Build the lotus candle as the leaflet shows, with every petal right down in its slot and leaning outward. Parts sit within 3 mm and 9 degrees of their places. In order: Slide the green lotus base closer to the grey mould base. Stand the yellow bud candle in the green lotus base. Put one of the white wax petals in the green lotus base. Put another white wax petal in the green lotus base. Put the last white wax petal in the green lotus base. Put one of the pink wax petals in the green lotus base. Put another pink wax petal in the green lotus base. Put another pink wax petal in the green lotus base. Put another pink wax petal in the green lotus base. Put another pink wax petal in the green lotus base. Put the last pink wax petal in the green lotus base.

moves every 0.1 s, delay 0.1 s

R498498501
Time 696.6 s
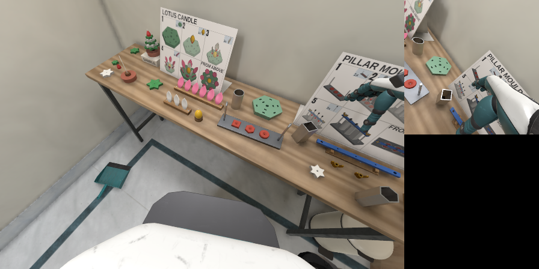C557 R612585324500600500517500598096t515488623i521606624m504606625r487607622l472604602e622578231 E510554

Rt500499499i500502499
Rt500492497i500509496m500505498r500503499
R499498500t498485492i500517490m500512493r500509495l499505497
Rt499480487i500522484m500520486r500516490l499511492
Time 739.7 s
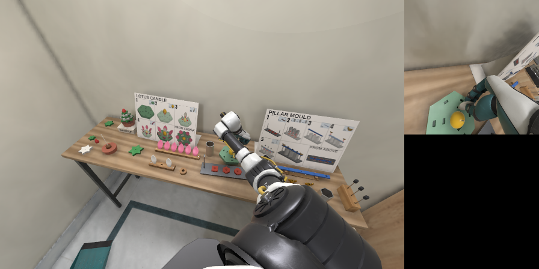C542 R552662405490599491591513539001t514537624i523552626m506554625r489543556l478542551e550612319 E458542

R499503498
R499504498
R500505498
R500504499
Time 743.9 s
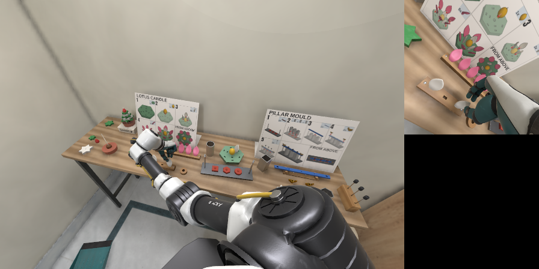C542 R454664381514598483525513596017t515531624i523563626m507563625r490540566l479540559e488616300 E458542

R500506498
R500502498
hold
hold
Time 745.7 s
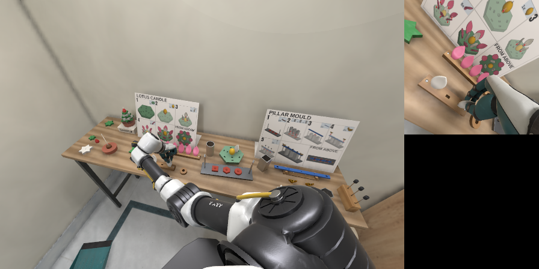C542 R454666381514598483525513596001t515538624i524553625m507554625r490540562l478540556e488616299 E458542

Ri497492497r500500497l501501498
Rt502516494r500501497l500500498
hold
R500496499i498491497r500501498l500500498
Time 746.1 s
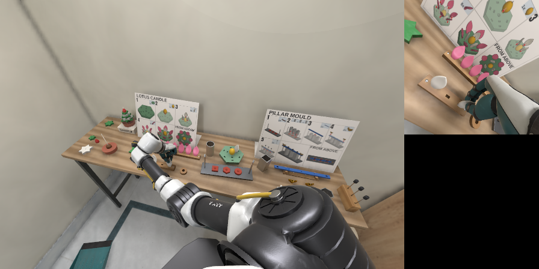C542 R454666381514598483525513596001t515538624i524554626m507554625r490540559l479541553e488616299 E458542

R500493499
R500488500
R500481500r500501499l500501499
R500472500
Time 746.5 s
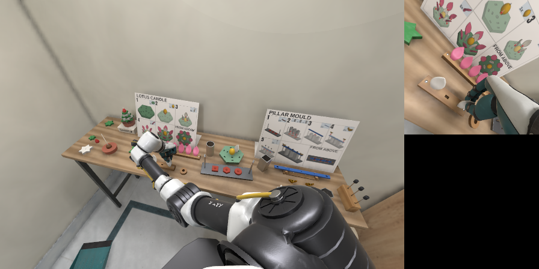C542 R454663381514598483525513596001t515538624i524554626m507554625r490541558l478541552e488616300 E458542

R500464500
R500460500r500501499
R500461499
R500472497
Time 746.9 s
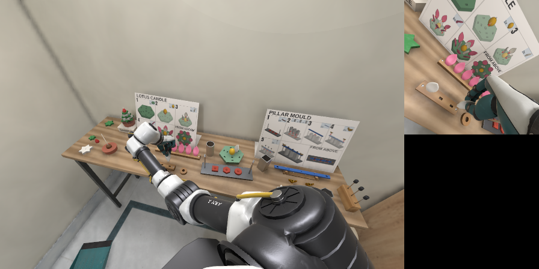C542 R454649382513598483525513596001t515538624i524554626m507554625r490542556l478542551e486613301 E458542

R500483496
R500493496
hold
hold
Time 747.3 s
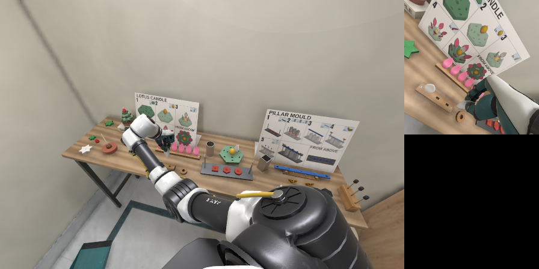C542 R454643381514598483525513596001t515538624i524554626m507554625r490542556l478542551e486613301 E458542

R500498499
hold
B499499501
B497496504
B493491509
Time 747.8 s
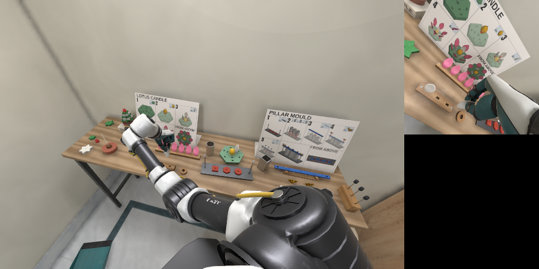C542 R455643381514598483525513596001t515538624i524554626m507554625r490542556l478542551e486613301 E458542

B488485515
B484480519
B480475523
B477471528
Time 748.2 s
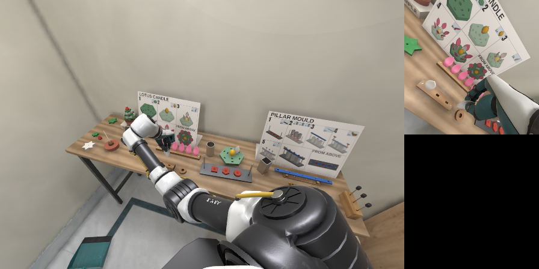C542 R455643381514598483525513596001t515538624i524554626m507554625r490542556l478542551e487613301 E458542

B475468531
B473465533
B472464535
B472463536
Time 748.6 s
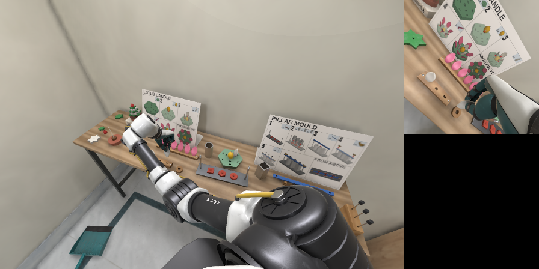C542 R455643381514598483525513596001t515538624i524554626m507554625r490542556l478542551e486613302 E458542

B471463535
B471463535
B473465533
B476469530
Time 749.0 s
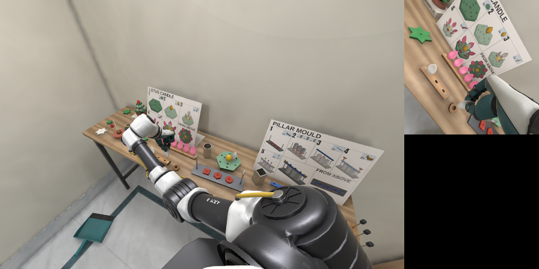C542 R454643381514598483525513596001t515538624i524554626m507554625r490542556l478542551e485613302 E458542

B478472528
B481476524
B484480519
B488486514
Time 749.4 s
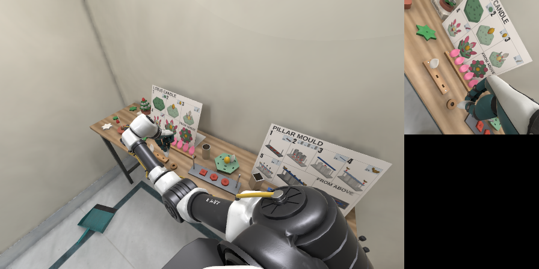C542 R454643381514598483525513596001t515538624i524554626m507554625r490542556l478542551e484613301 E458542

B493491509
Rt503516494
hold
hold
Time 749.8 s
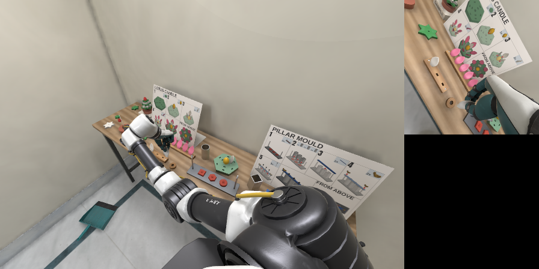C542 R454643381514598483525513596001t516538624i524554626m507554625r490542556l478542551e484613301 E458542

hold
hold
hold
hold
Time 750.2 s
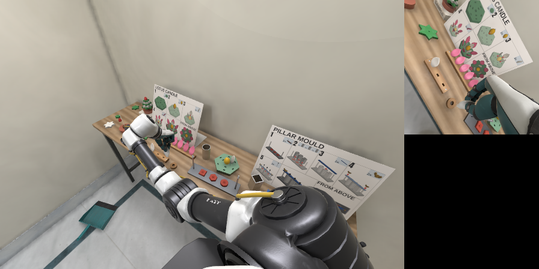C542 R454643381514598483525513596001t516538624i524554626m507554625r490542556l478542551e486613301 E458542

hold
hold
R501498495500496500500
R503498491500492500500
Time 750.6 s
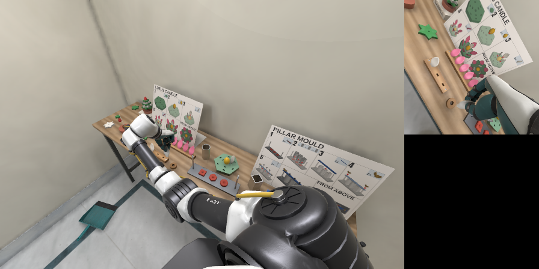C542 R455643381514598483523513596001t516538624i524554626m507554625r490542556l478542551e486613301 E458542

R506498485500484500500
R508498480500477500500
R511499475500472500500
R512498472500468500500
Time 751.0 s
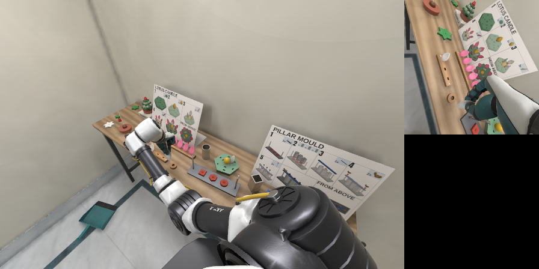C542 R458643373518598488493513599001t516538624i524554626m507554625r490542556l478542551e491621293 E458542

R513498471500466500500
R513498473500466500500
R515499476500466500500
R517499478500467500500
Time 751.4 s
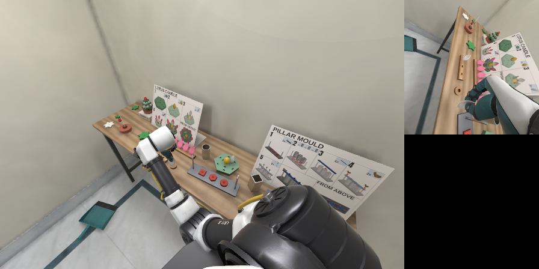C542 R464643363522598499446513583001t516538624i524554626m507554625r490542556l478542551e501630284 E458542

R520499480500467500500
R521498483499466500500
R523498486499466500500
R526499489499466500500
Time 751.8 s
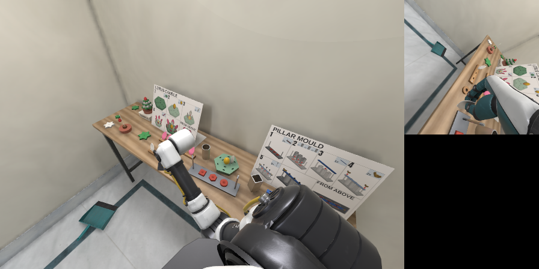C542 R473643356520598510413513547001t516538624i524554626m507554625r490542556l478542551e520634286 E458542

R528500493499467500500
R530499497499468500500
R531499501499470500500
R530499504499472501500
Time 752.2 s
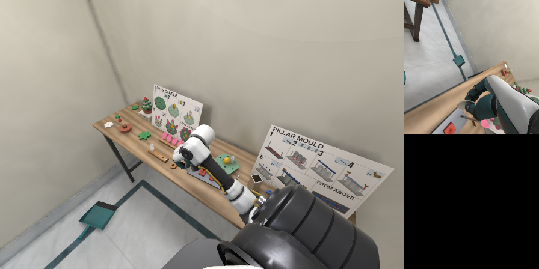C542 R484643355513597518401513502001t516538624i524554626m507554625r490542556l478542551e553626299 E458542

R532499508498472500500
R536499512498472499500
R539498517498471498500
R544498522496468497500
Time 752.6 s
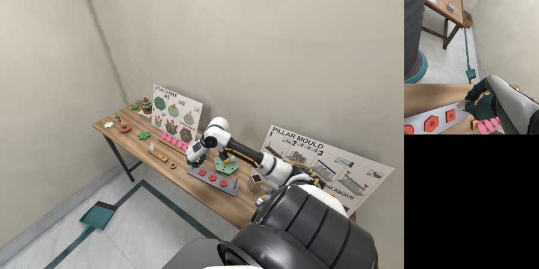C542 R499643359507598521410515460001t516538624i524554626m507554625r490542556l478542551e578600313 E458542

R547497525495466497500
R548497525496467500500
R548499524498468503500
R545501521501471504500
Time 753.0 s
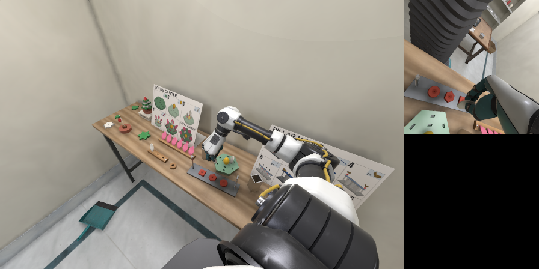C542 R519643369497598517439512421001t516538624i524554626m507554625r490542556l478542551e580589319 E458542

R537502516502477504500
R526503511502484502500
R514504506501491500500
R505503502
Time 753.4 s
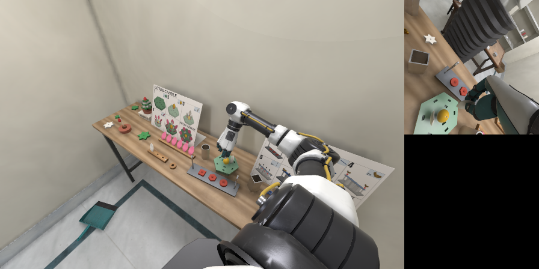C542 R530645374488598518461512409001t516538624i524554626m507554625r490542556l478542551e578589320 E458542

R501500501500499499500
hold
R499498499
R500500499
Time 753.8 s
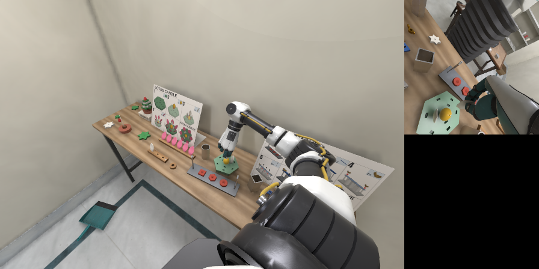C542 R530645375489598517462512408001t516538624i524554626m507554625r490542556l478542551e578590320 E458542

R500507499499502499500
R500516500498503498500
R499525500
R499529500
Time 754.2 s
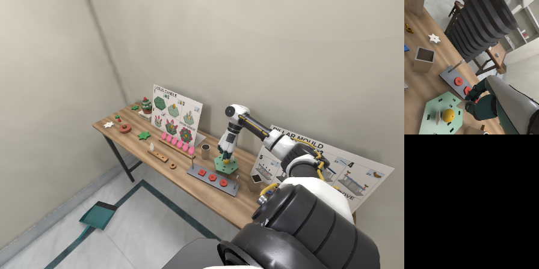C542 R530652375490598516460511409001t516538624i524554626m507554625r490542556l478542551e573596319 E458542

R499525499
R499517499500500500500
R499510498
R500505498
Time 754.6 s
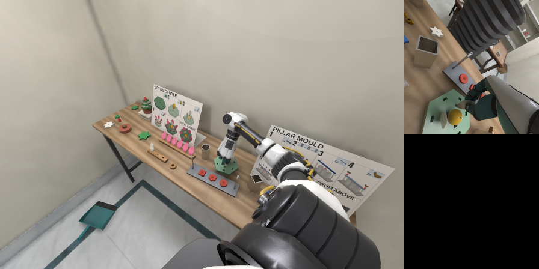C542 R530661375490598515460510409001t516538624i524554626m507554625r490542556l478542551e569602318 E458542

R500501499
hold
hold
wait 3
R500497498501497498500
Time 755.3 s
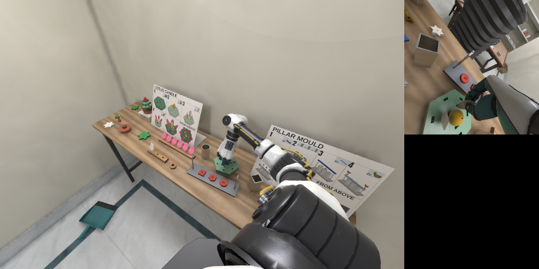C542 R530662375490598515460510409001t516538624i524554626m507554625r490542556l478542551e569602318 E458542

R499498497502494497500
R499500497
R499503498
R500504498
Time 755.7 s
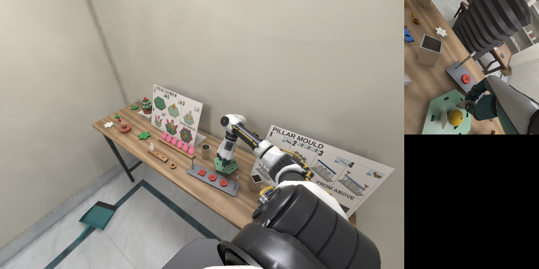C542 R531662374492598517465513407001t516538624i524554626m507554625r490542556l478542551e568604317 E458542

R500504499
R500505499
R500506499
R500498500m498494497
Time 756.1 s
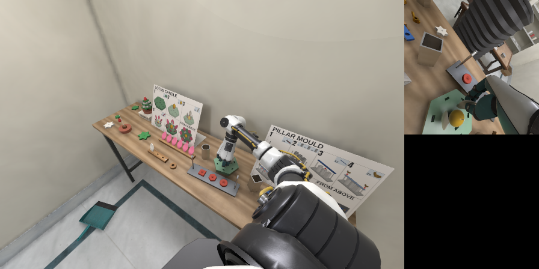C542 R531664375492598517465513407001t516538624i524554626m507554625r490542556l478542551e567605318 E458542

hold
hold
R499498498
hold
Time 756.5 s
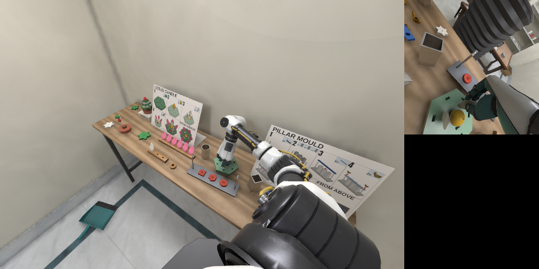C542 R530664374492598517465513407001t516538624i524554626m505554625r490542556l478542551e567604317 E458542

hold
R500496499
R500493499
hold
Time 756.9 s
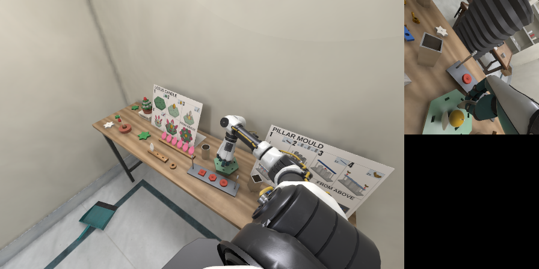C542 R531663374492598517465513407001t516538624i524554626m505554625r490542556l478542551e568604317 E458542

Rt501515494m500494497
hold
hold
hold
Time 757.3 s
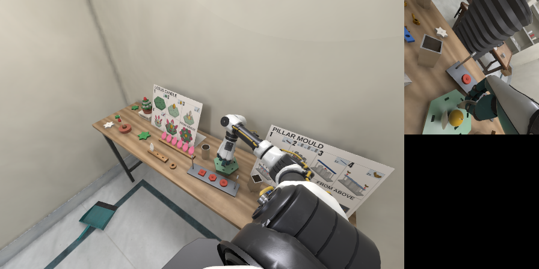C542 R531662374492598517465513407001t515538624i524554626m505555625r490542556l478542551e568603317 E458542

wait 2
R499499499500500501500
R499502499499501503500
R500503499499503504500
R500503499499502503500
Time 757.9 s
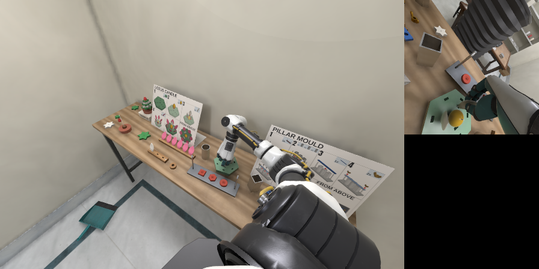C542 R530663374489598516462511408001t515538624i524554626m505555625r490542556l478542551e569603317 E458542

R500501499
R499500499
R499500499
R499500499
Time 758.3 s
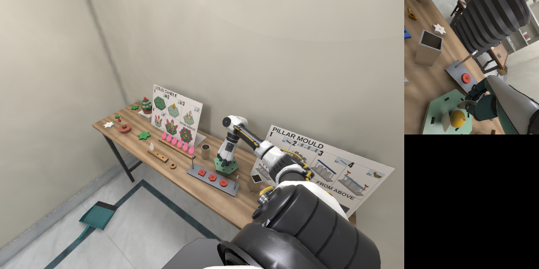C542 R530664374488598515462510408001t515538624i524554626m505555625r490542556l478542551e568603317 E458542

R499500499
R499502499
R500503499
R500502499
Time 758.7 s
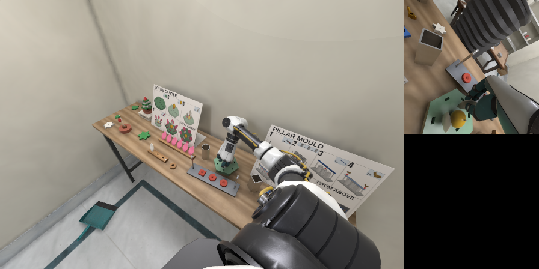C542 R530666374488598515462510408001t515538624i524554626m505555625r490542556l478542551e567604317 E458542

R500502499
R499502499
R499502499
hold
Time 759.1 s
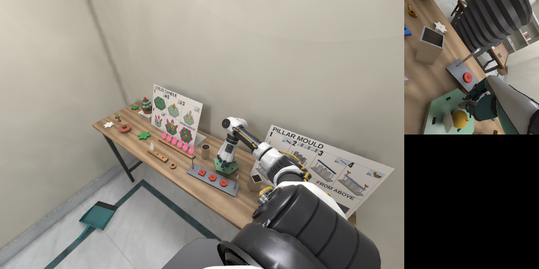C542 R530667375488598515462510408001t515538624i524554626m505555625r490542556l478542551e567605317 E458542

hold
Rt501513496m500495498
R499500499t500505499i499496499m500498500
Rt500499500i500501500m500501500
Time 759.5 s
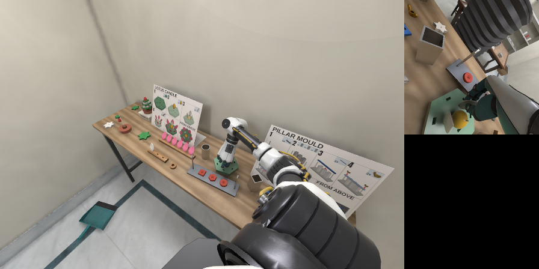C542 R531667375488598516462510408001t515538624i524554626m506555625r490542556l478542551e567605317 E458542

Rt500498500i500503500m500503500
Rt500496500i500504500m500504500
Rm500503500
Rt500498500i500503500
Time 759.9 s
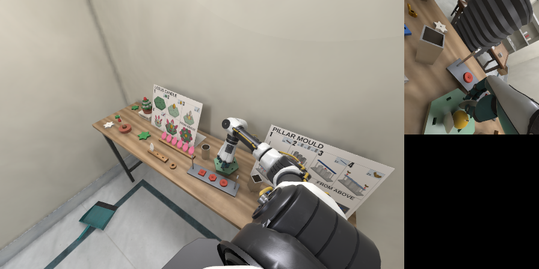C542 R530667374488598515462510408009t515534624i524557626m506559625r490542556l478542551e567605317 E458542

Rt501500500i500503500r500498503l500500503
R499497498t500498500i500505499m500504500r500498506l500499504
R499495498t500497500r500498505l501497504
R500492498m501503500l501498504
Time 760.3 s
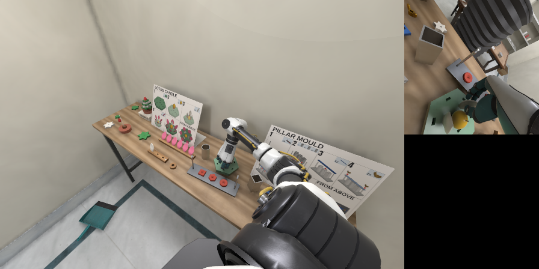C542 R530667374488598515462510408015t515532624i524562625m506562625r490540561l478540555e567605317 E458542

R500487498r500500502l500500503
R498478497500503500500r500500502l500500503
R495469495500506500500r500500502
R491467495499513498500r500500502
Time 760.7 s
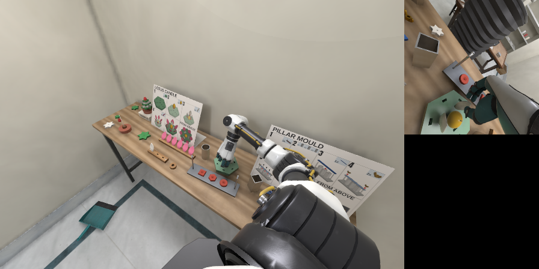C542 R529658373489598516458510410017t515531624i524563625m507563625r490540564l478539559e573599317 E458542

R485471496496522495500r500500502
R481478498495529494500l500500501
R480484500496532494500r500500501
R482488500498533494500
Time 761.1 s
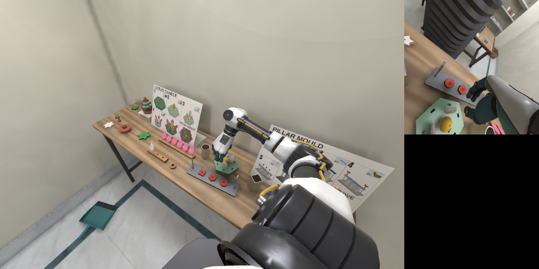C542 R523649373503599512428510431017t515531624i524563625m507563625r490540566l478539560e577593318 E458542

R482490500499534494500
R482492500501535495500
R482493500503536496500
R483493500504536498500
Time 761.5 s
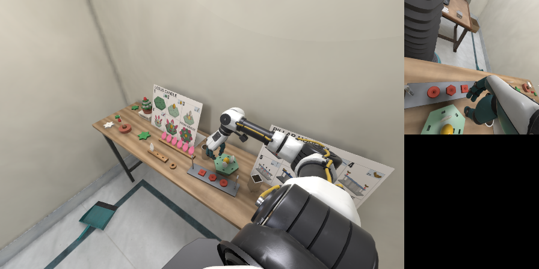C542 R516646373516598508405517476017t515531624i524563625m507563625r490540566l478539560e582589317 E458542

R484494501504536500500
R483494501504536503500
R483493501504535506500
R483493501503535505500
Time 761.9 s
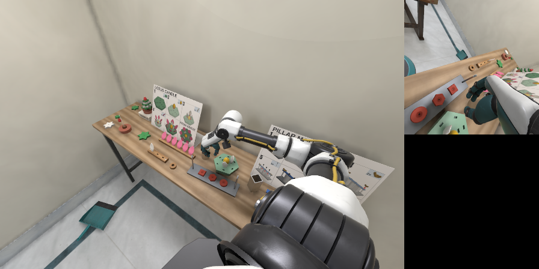C542 R510644373516599505405514528017t515531624i524563625m507563625r490540566l478539560e586586314 E458542

R483494501500535503500
R482494501499535502500
R482494501499535501500
R483494501498535500500
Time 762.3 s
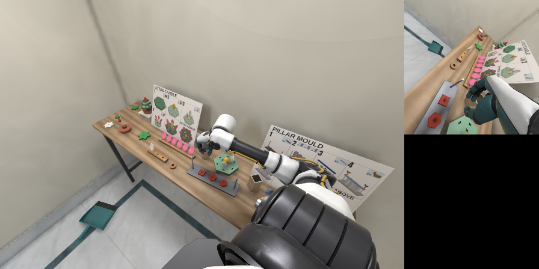C542 R503641374512599497430510571017t515531624i524563625m507563625r490540566l478539560e574608308 E458542

R483494501498535500500
R483494501499534500500
R483494501499534500500
R484494500498534501500
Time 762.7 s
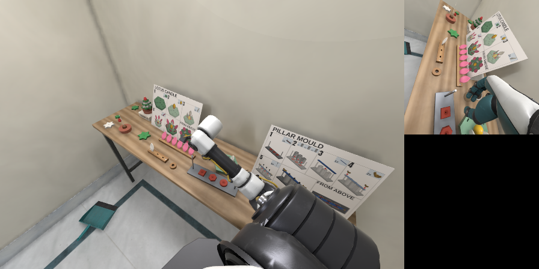C542 R496639375507599490474511596017t515531624i524563625m507563625r490540566l478539560e546626302 E458542

R484494499499534501500
R484494499499534500500
R483494499499534500500
R484494500499533501500
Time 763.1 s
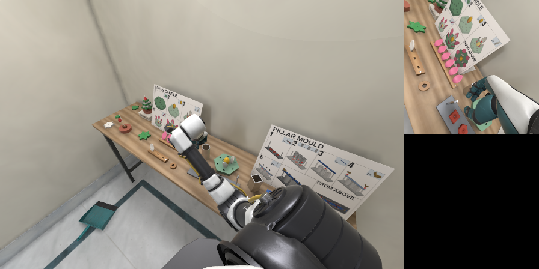C542 R490637375499599488523512597017t515531624i524563625m507563625r490540566l478539560e521628300 E458542

R486495499500529501500
R489496499500522501500
R493497498500514500500
R497497498500508500500
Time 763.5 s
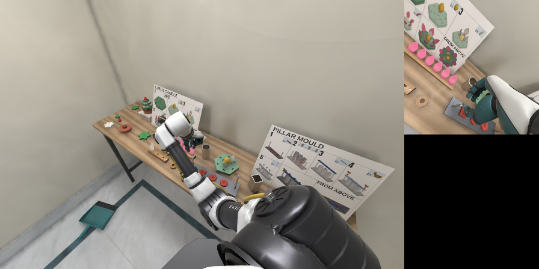C542 R486636375493599489554513583017t515531624i524563625m507563625r490540566l478539560e510626300 E458542

hold
hold
hold
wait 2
B504501500
